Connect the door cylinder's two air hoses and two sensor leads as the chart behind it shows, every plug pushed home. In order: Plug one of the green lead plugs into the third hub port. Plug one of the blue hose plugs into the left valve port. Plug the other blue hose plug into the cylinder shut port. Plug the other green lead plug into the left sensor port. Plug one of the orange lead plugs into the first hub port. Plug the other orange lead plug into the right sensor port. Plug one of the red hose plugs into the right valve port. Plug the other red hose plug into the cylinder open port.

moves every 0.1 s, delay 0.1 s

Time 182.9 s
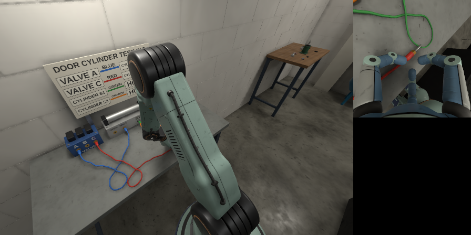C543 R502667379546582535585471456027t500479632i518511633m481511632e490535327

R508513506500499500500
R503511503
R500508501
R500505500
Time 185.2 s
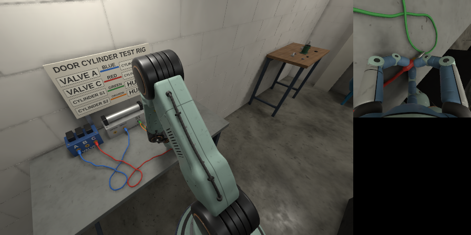C543 R505674381546582535585471457012t500485632i511506630m487508632e490540333

R500496500m505495496
R500493500i499499501m504496497
R501489500
R501485500i500500501m504495497
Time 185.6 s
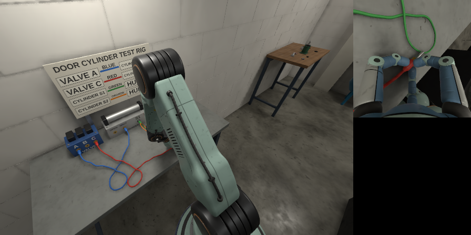C543 R505672381545582535585471457012t500485632i510506631m487508632e491539332

R500485500m504495496
R500490500
R500495500
hold
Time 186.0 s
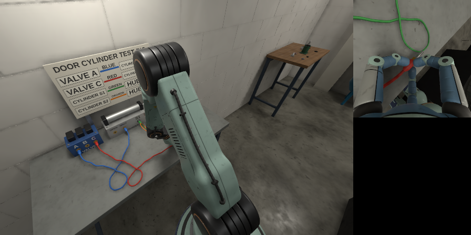C543 R505666381545582535586471457012t500485632i510505631m487508632e493535328

hold
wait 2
R499499501i501500501m504494496
R494498505501497501500
R487496510502492501500
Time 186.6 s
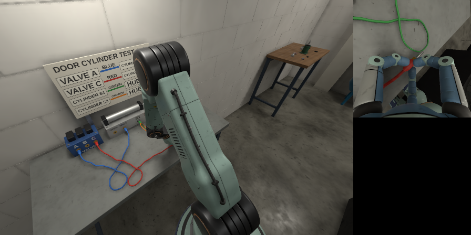C543 R505666381546582535585471457012t500485632i510505631m487508632e493535328

R475492515504485501500
R464489518505479501500
R457489515505475502500
R453490510504473502500t500505496m505494495
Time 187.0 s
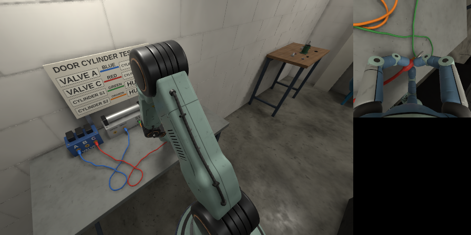C543 R494662388536580548593474474012t500485632i511506632m487507632e491533325

R450492504503473501500t500506496i499499499m506494494
R449494500503473501500m506493494
R448495496502473501500
R448496492501472500500i499499500
